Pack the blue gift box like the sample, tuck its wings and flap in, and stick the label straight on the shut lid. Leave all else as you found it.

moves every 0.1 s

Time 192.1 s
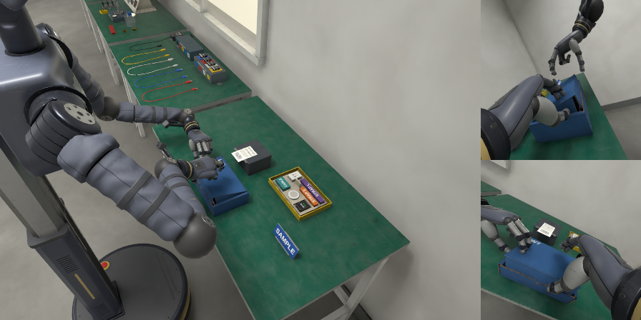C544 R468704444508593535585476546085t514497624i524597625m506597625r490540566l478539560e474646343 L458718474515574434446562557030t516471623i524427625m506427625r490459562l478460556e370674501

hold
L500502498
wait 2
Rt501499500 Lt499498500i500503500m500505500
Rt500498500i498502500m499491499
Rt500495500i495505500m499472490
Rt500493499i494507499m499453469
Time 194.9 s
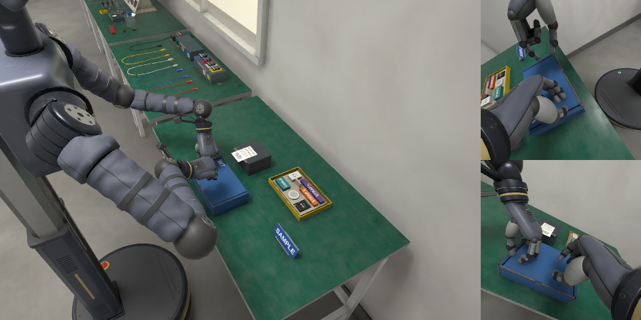C544 R468704444508593535585476546013t515527624i515565625m506544574r490540566l479539559e474646343 L459720471475597499456490589011t516463622i523435624m506438623r490459562l479460556e385666509

Rt500508498i501494498m500500498r500500498l500500499 L498504503t500495499i500503500m500503501r499500499l500500499
Rt500501500i500499500m500500501r500500501l499500500 L498499503t499509502i500500501m500496503r500501503l500501503
Rt500504499i500496499m500500499r500500499l500500499 L499494503m500495504
Rt501507498i501493498m500500497r500500497l501500498 L500490501m500494503r500501503
Rt500498501i500503501m500500501r500500501l501500501 L500492500r500500502
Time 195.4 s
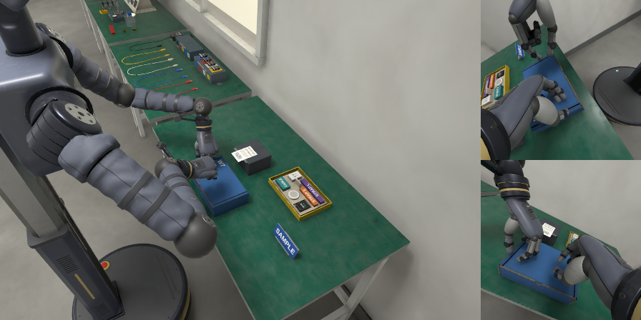C544 R468704444508593535585476546001t516534622i516558623m506544571r490540564l479539558e474646343 L458718472474597500456488589021t515470624i523435625m506434626r490460565l479461559e386665510

Ri499506502r500500502 Lm500500499
Rm500500502r500500502 Lm500501499
R500499501m500500501 L500499500t500506500i500495500m500496499
R500497501 L500496501t500510500i500491500m500491500
R502494505500500498500 L500493504499499497500
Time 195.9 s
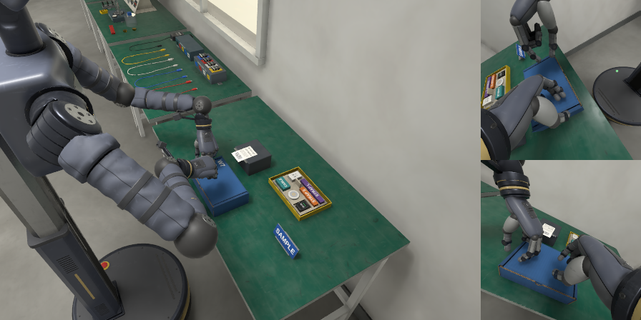C544 R468704444508593535585476546011t515528625i515565625m506543574r490540566l479539560e474646343 L458717472474597500455488589030t515476624i523431625m506430625r490460566l479461559e386665510

R508492516501502492500 L499489514496494489500
R514492531501503486500 L498489525492490480500
R519496548501505478500e498522552 L497492535489486473500
R524501559501506472500e493524566 L498495543488483471500
R525512560501506471500e486523569 L500491554485477478500
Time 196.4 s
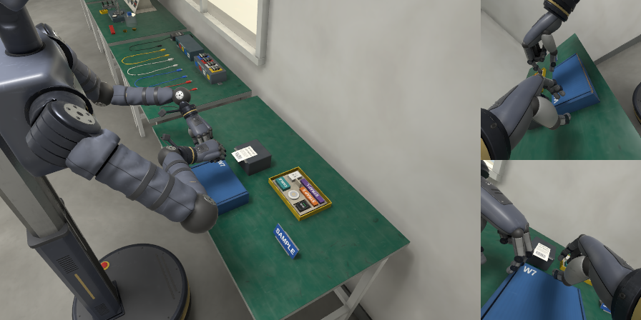C544 R478701463538586535577450540011t515528625i515565625m506543574r490540566l479539560e473654364 L459712485512598485440519578040t515481624i523426625m506425625r490460566l479461559e363667516

R524523553501506475500e480520564 L502482557484475486500
R519531534501503484500 L502471541488482491500
R514531517500501493500 L501466522495491493500
R510522506 L501474507499496496500
R506511502 L501485501
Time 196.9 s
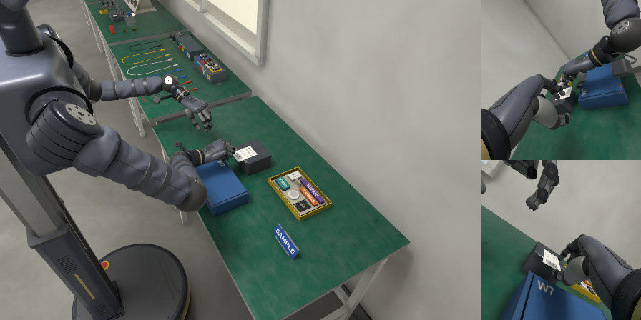C544 R488714480560573533564432536011t515528625i515565625m506543574r490540566l479539560e464662385 L460698503534590475427543554040t515481624i523426625m506425625r490460566l479461559e350666518

hold
R502501500 L500499500
hold
R500500500
hold
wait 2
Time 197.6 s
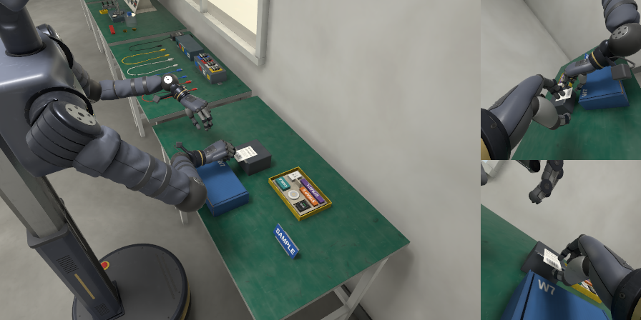C544 R488715480560573533564432536011t515528625i515565625m506543574r490540566l479539560e464662385 L460697503534591475427543554040t515481624i523426625m506425625r490460566l479461559e350666518

R502501501
R504503502
R508505504
R510507506
R510507506
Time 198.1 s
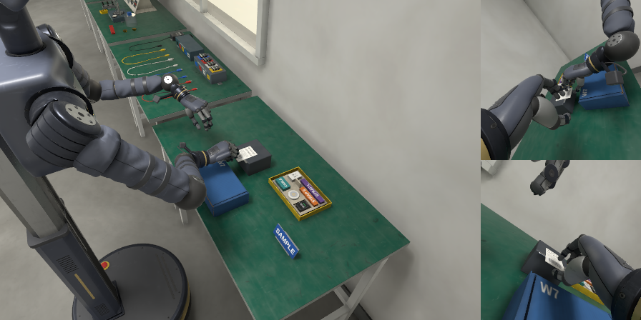C544 R492717482559573533564432536011t515528625i515565625m506543574r490540566l479539560e463662387 L460697503534591475427542554040t515481624i523426625m506425625r490460566l479461559e350666518

R509506505
R506503503
hold
hold
Rt500505500i500496500
R500501500t500506500i500495500
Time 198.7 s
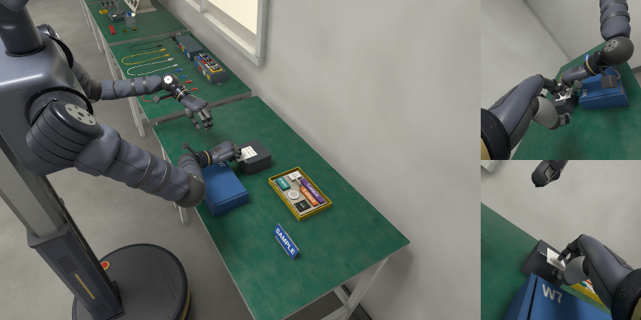C544 R494719483559573533564432536008t515530625i515563626m506543574r490540566l479539560e463662388 L460697503534591475427543554040t515481624i523426625m506425625r490460566l479461559e350666518

Rt500506500i501494500
Rt500505500i501494500
Rt500505500i501494500
Rt500505500i501494500
Rt500506500i500499500
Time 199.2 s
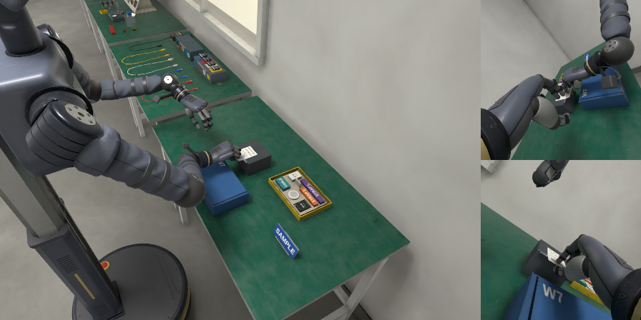C544 R494719483559573533564432536000t515536625i516557626m506543574r490540566l479539560e463662389 L460697503534591475427543554040t515481624i523426625m506425625r490460566l479461559e350666518

Rt500507499
Rt500505498i500493498l500500499
Rt501507497i502487496m500500497r500500497l500500498
Rl501500497
R501501500i502490497m500500497r500500497
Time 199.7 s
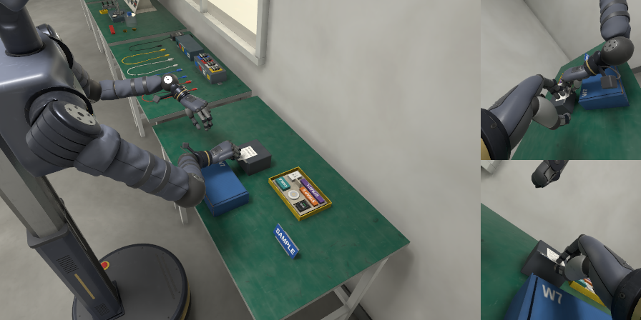C544 R494718483560573533563432536000t515540624i516556626m506543572r490540564l479539557e463662388 L460697503534591475427543554040t515481624i523426625m506425625r490460566l479461559e350666518

R501501500m500500497r500500497l501500497
R501499500m500500497r500500497e503497501
R502497501t500504499m500500497r500500497l500500498e504496501
R502497501i501490497m500500497r500501497l500501498
Ri501491497m500500497
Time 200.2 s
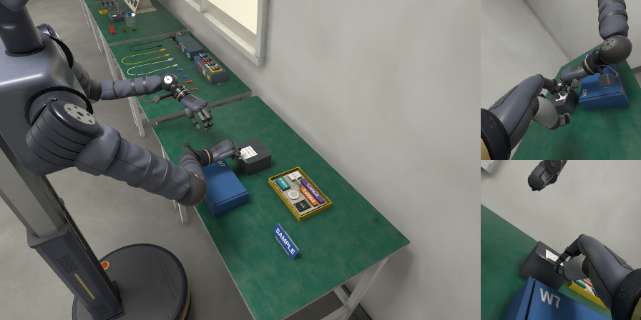C544 R495717484560573533564432536000t515540624i517553626m506544567r490540559l479540554e464661389 L460697503534591475427543554040t515481624i523426625m506425625r490460566l479461559e350666518

Rt500505498m500500497l500501498
hold
R500498500i501494497m500501499r499501499l500501499
R500494500
R499489499
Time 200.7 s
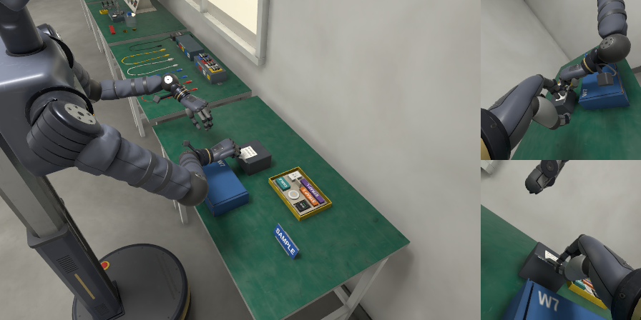C544 R495715484559573533564432536000t516540624i517553625m506544565r490541558l478541552e464660388 L460697503534591475427543554040t515481624i523426625m506425625r490460566l479461559e350666518

R498484499
R496480498
R495477497
R491477495e509494492
R488479493e508494492
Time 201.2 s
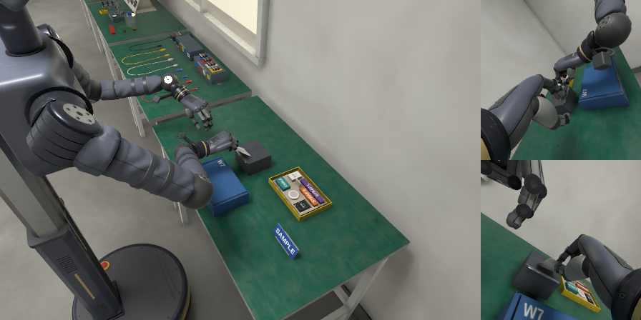C544 R492704482559573533564432536000t515541623i517552625m506545565r490541558l478541552e468658384 L460697503534590475427543554040t515481624i523426625m506425625r490460566l479461559e350666518

R487482493
R489486494
R493492496
hold
hold
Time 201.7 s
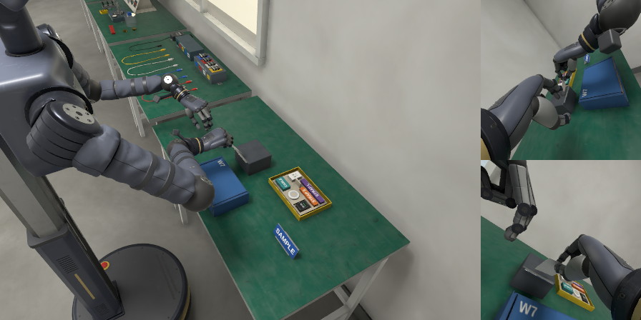C544 R488699480559573533564432536000t515541623i517552625m506545565r490541558l478541552e470657382 L460697503534591475427543554040t515481624i523426625m506425625r490460566l479461559e350666518

hold
hold
hold
R499497499 L501497499
R499495497501500500500 L503494495
R495494490502501499500 L509492482
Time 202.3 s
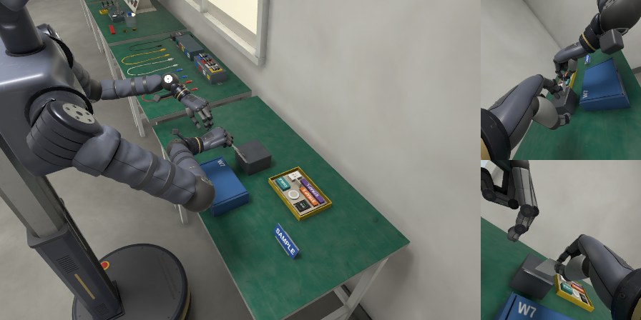C544 R487698479560573534564431535000t515541623i517552625m506545565r490541558l478541552e470657381 L461695502534591475427542554040t515481624i523426625m506426625r490460566l479461559e351665518

R489494481503502497500 L517494467
R482496468505502495500e497505479 L525499452500500501500
R477499457508503494500e495507473 L529507445
R475503453509503494500e491510471 L524519454
R476507456508503494500e488511474 L515529471
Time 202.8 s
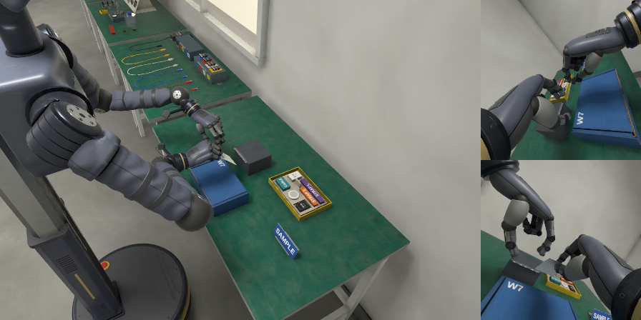C544 R477697459567563539559422524000t515541623i517552625m506545565r490541558l478541552e468660369 L474700478533591475427542554040t515481624i523426625m506425625r490460566l479461559e362671510

R482513470505502495500e488509484 L505525488
R490517486 L500515498
R496514496500501499500
R499509499 L500503501
hold
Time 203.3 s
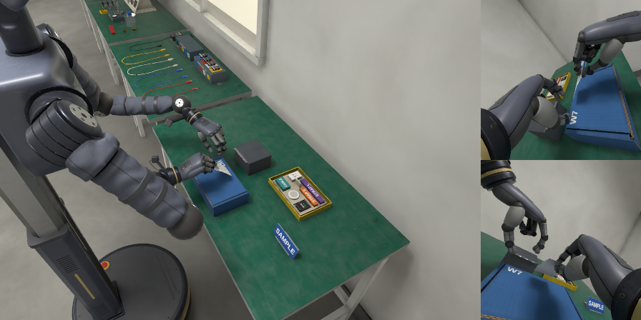C544 R473703453570559539556420520000t515541623i517552625m506545565r490541558l478541552e463664365 L474706477534591475427542554040t515481624i523426625m506425625r490460566l479461559e363673506

hold
R500500500 L500499500
hold
hold
hold
R500500500
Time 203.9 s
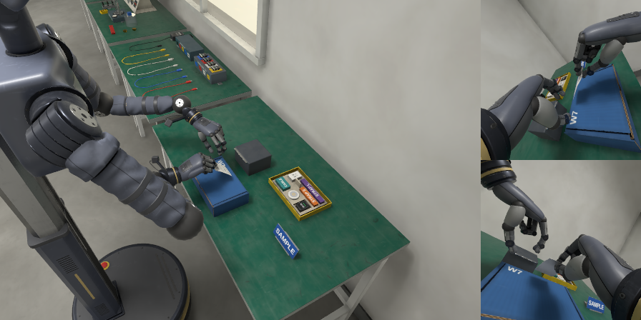C544 R474703453570559539556420520000t515541623i517552625m506545565r490541558l478541552e463664365 L474706477533591475427542554040t515481624i523426625m506425625r490460566l479461559e364673506

hold
hold
R499500500501500498500
R498501500502501496500
R498503499502501496500
R499505499
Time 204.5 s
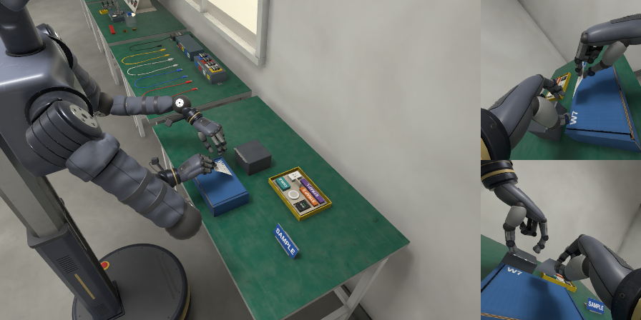C544 R473704453573555540553417518000t515541623i517552625m506545565r490541558l478541552e462665366 L474706477533591475427542554040t515481624i523426625m506425625r490460566l479461559e364673506

R500508500
R500511500
R500511500
R499510500 L500500499
R498510499 L502501496
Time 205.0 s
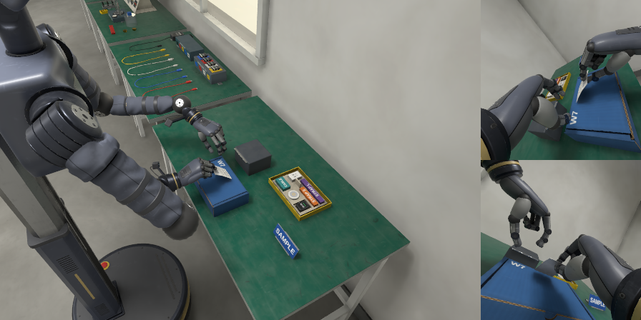C544 R473708453573555540552417518000t515541623i517552625m506545565r490541558l478541552e459667367 L474706477533591475427542554040t515481624i523426625m506425625r490460566l479461559e364673506

R496510498 L505502492
R495511497 L511504482
R495512497e495503505 L517506473
R496512497 L520507468
R497510498 L521507467
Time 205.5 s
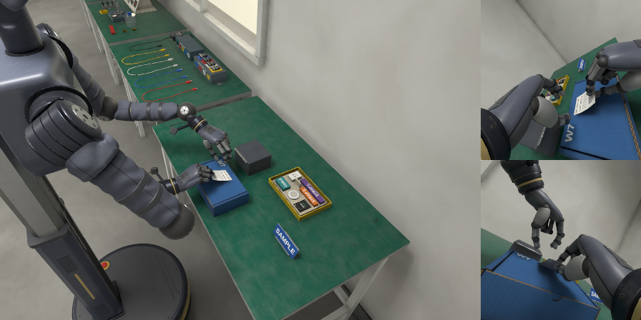C544 R471715452573555540552417518000t515541623i517552625m506545565r490541558l478541552e457668368 L481708466533591475427542554040t515481624i523426625m506425625r490460566l479461559e370675500

R497508498 L519509470
R498504499 L515509475e517499492
R498502500 L508513485e511498499
L503517495
L500518499
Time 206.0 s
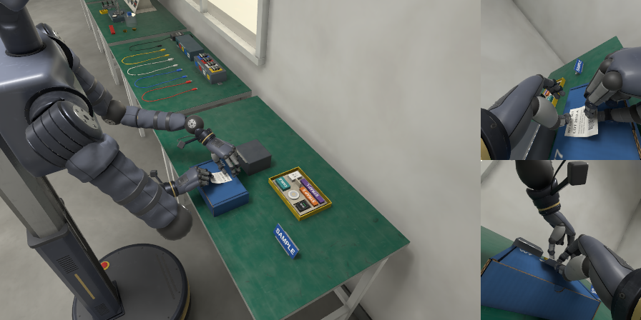C544 R470717452573555540552417518000t515541623i517552625m506545565r490541558l478541552e455669369 L488714456533591475427542554040t515481624i523426625m506425625r490460566l479461559e378675495

L500514500
L500508500
Rt501504499i501496499r500501500 Lt500502501
Rt500501500i500499500 Lt500503501
Rt500499500i500501500r500499500 Lt500504501
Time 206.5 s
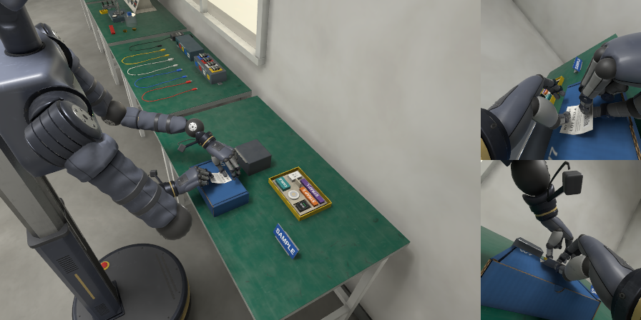C544 R470717452573555540552417518000t515541623i517553625m506545565r490542558l478541552e455669369 L488718456534591475427542554037t515478624i523426625m506425625r490460566l479461559e378675494

R501500500t500498500i500502500r500499500 Lt500505501
Rt500496500i499503500 Lt500506501
Rt500496500i499504500
Rt500496500 Lt499507501
hold
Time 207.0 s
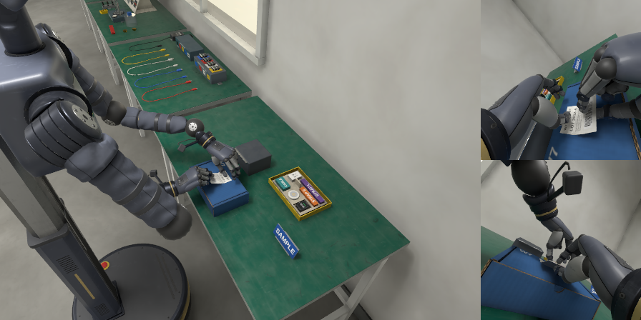C544 R470717452573555540552417518000t515536624i516556625m506545565r490541558l478541552e455669369 L488718456534591475427542554037t515478624i523426625m506425625r490460566l479461559e379675495

Lt499508501
Ri500501500
Lt499509501
hold
L499506500
Lt499510501
hold
R500500500 Lt499510502
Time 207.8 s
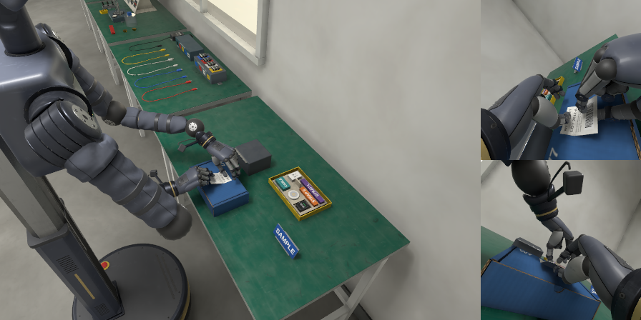C544 R470717452573555540552417518001t515535624i516557625m506545565r490541558l478541552e455669369 L488717455534591475427542554038t515479624i523426625m506425625r490460566l479461559e379675494

R499500499 Lt499511502
R497500498
R494500497
R491500496t500502499 Lt499511500
R489499495500500500500
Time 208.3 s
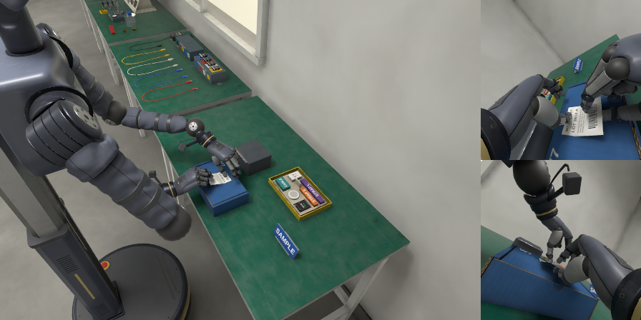C544 R469717451574555540552417518003t515533624i516557625m506545565r490541558l478541552e455670368 L488717456533591475427542554039t517480625i523426625m506425625r490460566l479461559e379675495

R488498494 Lt497511500
R488498495t500503499 Lt495510500
R490499497t500503498e492504493 Lt492509500
Rt499500500i500502500m500500502r500500502l500499502e492504492 Lt491509500
R501500500t500497501i500503500l500500503 Lt491509500
